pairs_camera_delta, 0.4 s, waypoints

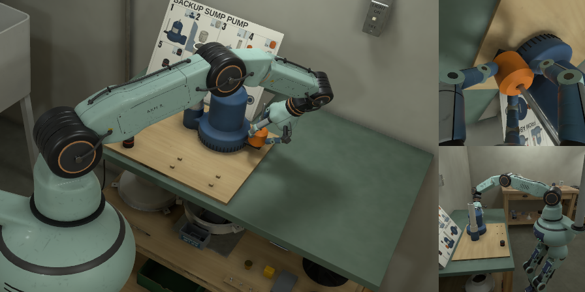R 125 -38 1726, -55 46 70, -70 -71 -8, 51, tips 0 -30 145, 30 18 148, -30 19 147. Base. Camera 1157, 11 -75 -65

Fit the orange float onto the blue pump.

position x=-1 y=+8 z=+6 rotation rx=+0.1 ry=+0.5 rz=+0.3 grip=-15 thumb thumb_x=+0 thumb_y=+1 thumb_z=+1 index index_x=-5 index_y=-4 index_z=-2 middle middle_x=+3 middle_y=-4 middle_z=-1 | base forward=+0 left=-1 turn_left=+0.0
